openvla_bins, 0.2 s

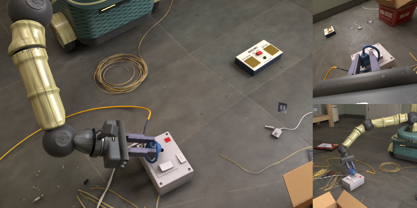R -15 108 752, 90 12 42, 18 78 -60, 25. Camera 776, -4 -61 -79

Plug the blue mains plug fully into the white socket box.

128 129 130 128 128 128 0
